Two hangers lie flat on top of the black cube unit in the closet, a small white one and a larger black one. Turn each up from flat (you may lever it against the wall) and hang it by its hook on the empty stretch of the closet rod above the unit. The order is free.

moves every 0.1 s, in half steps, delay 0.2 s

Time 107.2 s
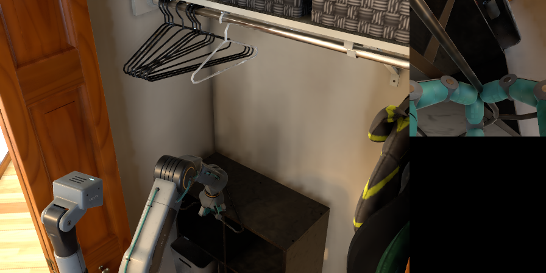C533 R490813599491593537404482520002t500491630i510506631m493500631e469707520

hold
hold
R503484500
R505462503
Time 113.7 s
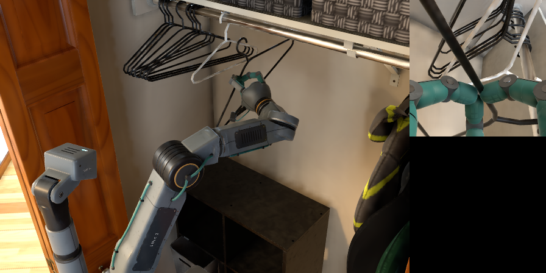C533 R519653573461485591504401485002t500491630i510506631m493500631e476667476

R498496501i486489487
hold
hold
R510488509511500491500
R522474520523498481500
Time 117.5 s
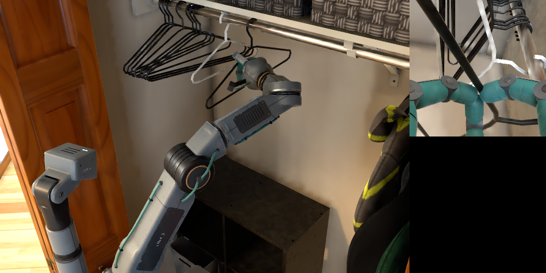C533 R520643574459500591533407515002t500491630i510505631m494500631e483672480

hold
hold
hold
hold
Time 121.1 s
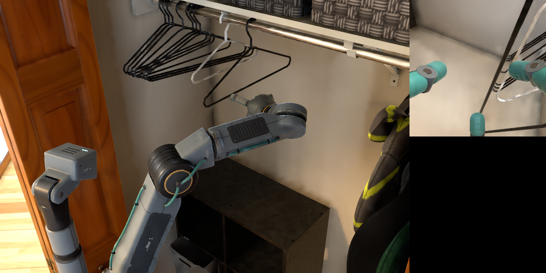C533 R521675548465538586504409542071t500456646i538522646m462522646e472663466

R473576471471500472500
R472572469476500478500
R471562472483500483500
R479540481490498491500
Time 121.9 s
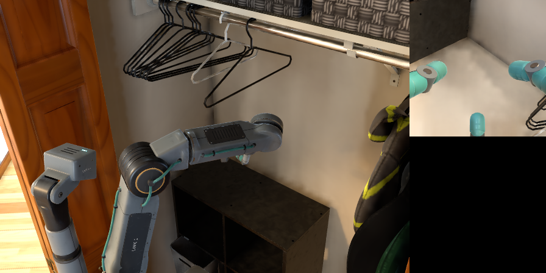C533 R515693540474559576487420558071t500456646i538522646m462522646e459658462

hold
hold
R501500502
hold
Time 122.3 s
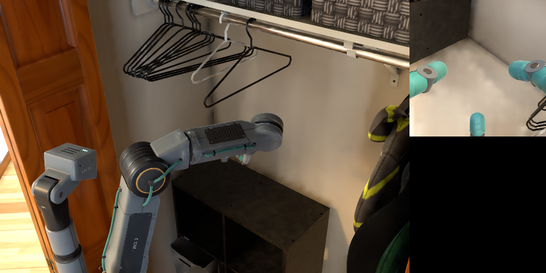C533 R515693540474559576487420558071t500456646i538522646m462522646e459658462

hold
hold
hold
hold
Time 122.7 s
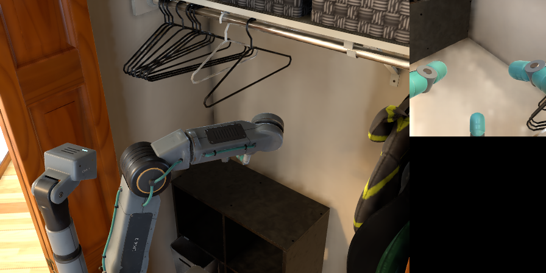C533 R516693540474559576487420558071t500456646i538522646m462522646e459658462

hold
hold
hold
hold
hold
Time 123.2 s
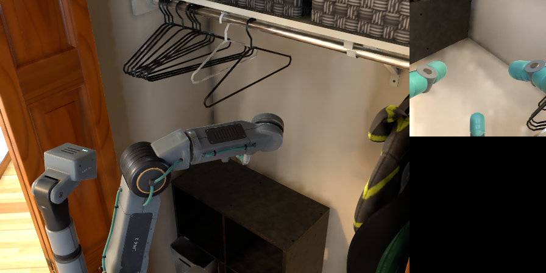C533 R516693540474559576487420558071t500456646i538522646m462522646e459658462

hold
hold
hold
hold
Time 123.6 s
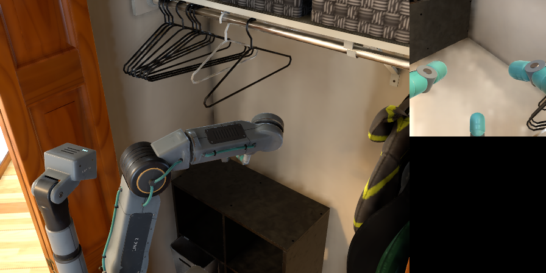C533 R516693540474559576487420558071t500456646i538522646m462522646e459658462

hold
hold
hold
hold
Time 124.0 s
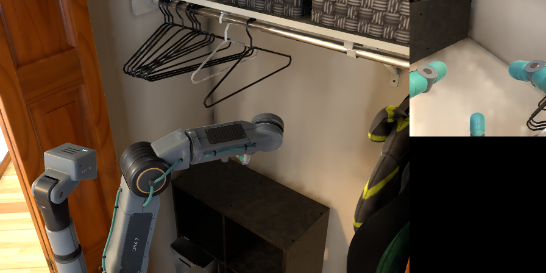C533 R516693540474559576487420558071t500456646i538522646m462522646e459658462

done
